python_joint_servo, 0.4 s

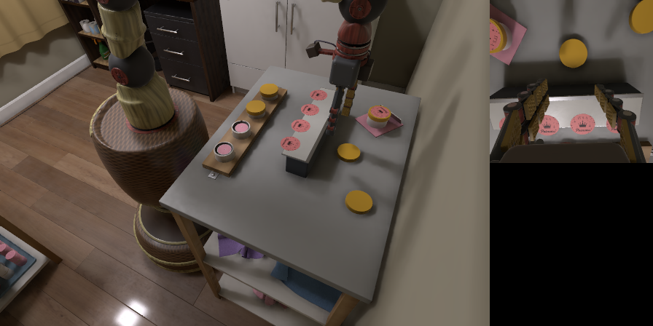R joints 16 12 24 82 0 63 7, 610 -158 106, 0 1 -100, -38 -93 0, 73. Torso joints 32. Base. Camera 476 -729 601, -12 64 -76, 99 10 -7
arm.servo_j([0.271, 0.212, 0.412, 1.424, 0.006, 1.093, 0.114])
arm.gripper.move(0.073)
torso.move(0.032)
base.move(0.000, 0.000, 0.000)

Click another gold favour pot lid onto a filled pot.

arm.servo_j([0.289, 0.342, 0.405, 1.316, 0.004, 1.068, 0.097])
